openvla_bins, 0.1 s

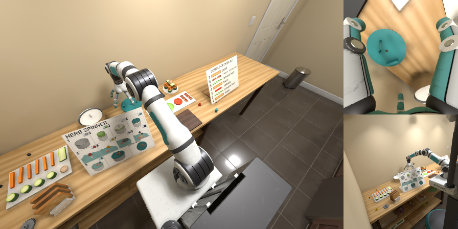R -356 -126 932, 0 61 79, -87 39 -30, 158, tips 0 -107 135, 102 -34 135, 63 87 135, -63 86 135, -102 -33 136. Base. Camera 1662, 0 -62 -79

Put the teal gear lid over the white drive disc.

127 128 145 128 133 135 255 128 128 128 128 128 128 128 128 128 128 128 128 128 128 128 128 128 128
